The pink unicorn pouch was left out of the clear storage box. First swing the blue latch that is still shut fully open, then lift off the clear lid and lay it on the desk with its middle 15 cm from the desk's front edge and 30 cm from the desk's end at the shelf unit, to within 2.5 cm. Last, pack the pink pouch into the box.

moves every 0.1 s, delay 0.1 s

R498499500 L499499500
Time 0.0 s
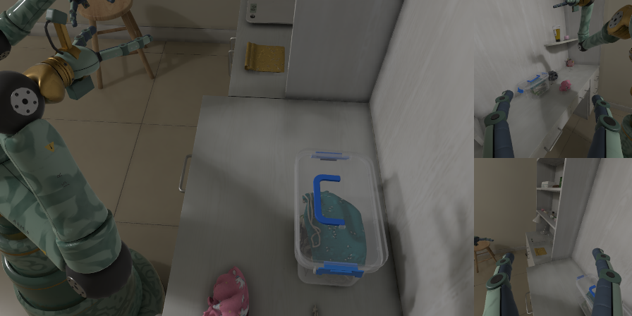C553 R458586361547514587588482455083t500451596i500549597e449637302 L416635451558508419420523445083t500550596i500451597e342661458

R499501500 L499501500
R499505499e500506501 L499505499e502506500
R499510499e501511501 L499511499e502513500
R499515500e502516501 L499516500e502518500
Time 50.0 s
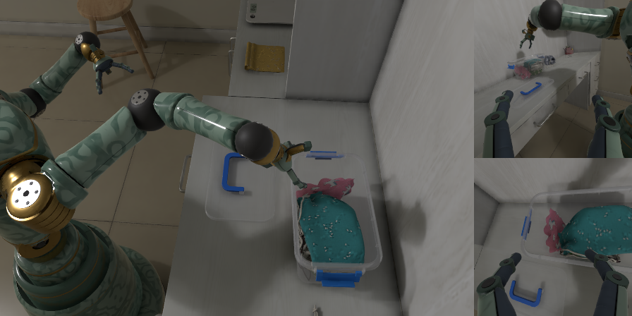C553 R529674370556579525516519403070t500459596i500540596e451653391 L416687451558508419420523445083t500550596i500451597e343716460

done
